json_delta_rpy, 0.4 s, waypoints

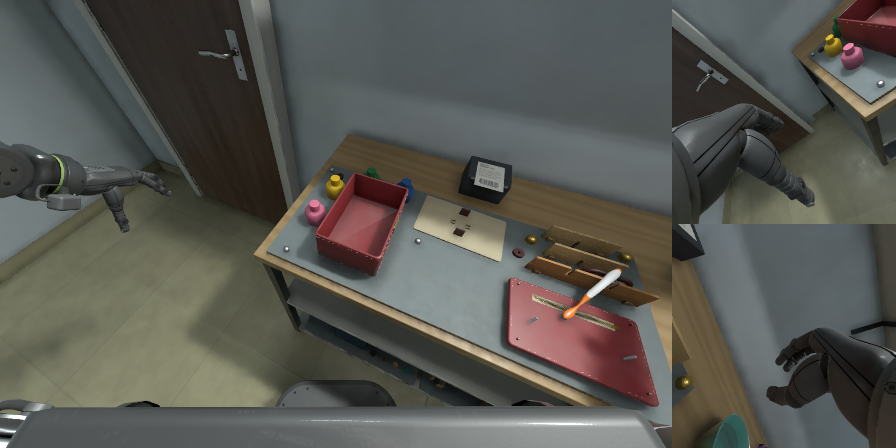R 362 -698 966, 34 -61 -72, 87 -8 48, 28, tips 12 19 104, 20 60 106, 5 60 105, -8 34 56, -18 33 50. L 441 369 959, 0 0 -100, -94 34 0, 81, tips 13 10 103, 18 -89 104, 3 -90 105, -11 -90 102, -24 -88 86. Base. Head 0 52. Camera 126 -1 1311, 62 0 -79, 0 -100 0

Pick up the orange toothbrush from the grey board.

{"right": {"position": {"x": -9.2, "y": 75.8, "z": -27.8}, "rotation": {"roll": 11.8, "pitch": -0.9, "yaw": 29.4}, "thumb": {"thumb_x": 0.0, "thumb_y": 0.1, "thumb_z": 0.0}, "index": {"index_x": 0.0, "index_y": 0.2, "index_z": 0.5}, "middle": {"middle_x": 0.0, "middle_y": -0.1, "middle_z": 0.1}, "ring": {"ring_x": 0.0, "ring_y": 0.0, "ring_z": 0.1}, "little": {"little_x": 0.5, "little_y": 0.1, "little_z": 0.3}}, "left": {"position": {"x": -0.1, "y": 0.0, "z": 0.1}, "rotation": {"roll": -0.1, "pitch": 0.0, "yaw": 0.0}}}
